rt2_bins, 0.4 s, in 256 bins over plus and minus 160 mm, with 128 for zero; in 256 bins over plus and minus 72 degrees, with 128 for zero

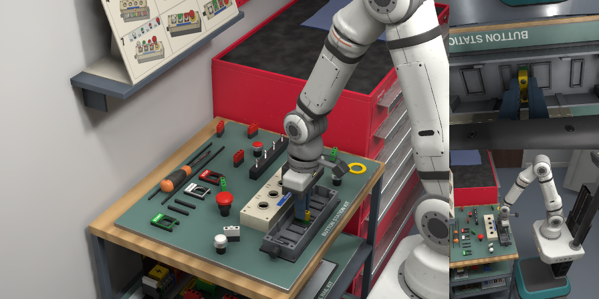R 392 -86 851, 0 0 -100, -1 100 0, 9. Base. Camera -116 1024 1799, 45 -71 -54, -85 -52 -3

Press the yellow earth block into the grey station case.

0 128 128 126 128 128 128 200 128 128 128
